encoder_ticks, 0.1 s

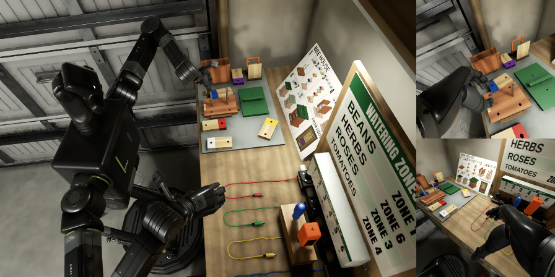R joints 96 72 -65 124 -72 66 -137, 367 -165 257, -19 46 -87, 92 39 0, 96, tips 15 -12 123, 21 106 124, 4 106 125, -13 107 122, -28 104 102. L joints 136 71 -123 135 75 -115 158, 349 391 169, 31 4 -95, 14 -99 0, 30, tips 15 -24 124, 24 -69 126, 6 -70 125, -10 -41 66, -21 -39 60. Torso joints 285. Base. Camera 486 -492 1015, -12 57 -81, 99 7 -9
3139,2864,1304,3462,1224,2794,494,96,15,-12,123,21,106,124,4,106,125,-13,107,122,-28,104,102,3597,2856,646,3581,2900,741,3840,30,15,-24,124,24,-69,126,6,-70,125,-10,-41,66,-21,-39,60,285,0,0,2048

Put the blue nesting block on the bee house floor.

3139,2863,1304,3463,1224,2794,495,96,15,-12,123,21,106,124,4,106,125,-13,107,122,-28,104,102,3605,2903,650,3561,2887,747,3798,34,15,-23,124,24,-70,126,6,-71,125,-10,-41,66,-21,-40,59,285,0,0,2048
